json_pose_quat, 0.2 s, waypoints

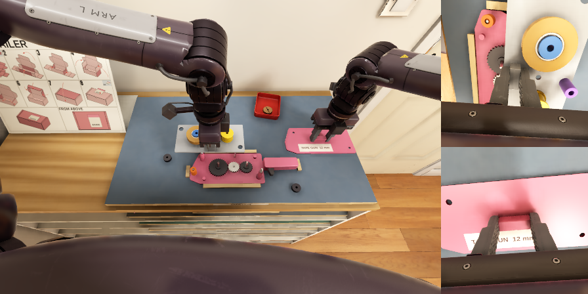R 542 -287 36, 0 0 -100, 11 -99 0, 39. L 422 61 123, 0 0 -100, 99 10 0, 12. Base. Camera 126 6 586, 53 6 -85, 10 -99 0
{"right": {"position": [0.542, -0.287, 0.036], "rotation": [0.002, -0.998, -0.056, 0.000], "gripper": 0.039}, "left": {"position": [0.422, 0.061, 0.123], "rotation": [0.001, 0.669, 0.743, 0.001], "gripper": 0.012}, "base": [0.000, 0.000, 0.000]}

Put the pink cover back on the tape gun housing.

{"right": {"position": [0.543, -0.286, 0.037], "gripper": 0.030}, "left": {"position": [0.398, 0.027, 0.123], "rotation": [0.002, 0.669, 0.743, 0.000], "gripper": 0.000}}
